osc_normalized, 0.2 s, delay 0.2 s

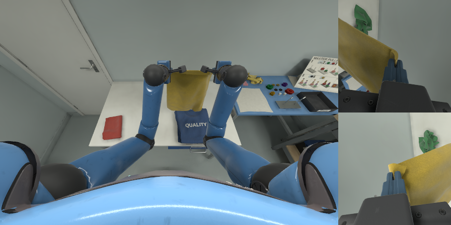R 607 -243 1377, 85 -7 -53, -53 0 -85, 3. L 607 -2 1378, 82 -24 -52, 54 0 84, 4. Base. Head 0 57. Camera 100 0 1757, 54 0 -84, 0 -100 0

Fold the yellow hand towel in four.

[0.000, 0.000, 0.000, 0.000, 0.000, 0.000, 1.00, 0.000, 0.000, 0.000, 0.000, 0.000, 0.000, 0.98, -0.148, 0.264, -0.001, 0.000, 0.000]
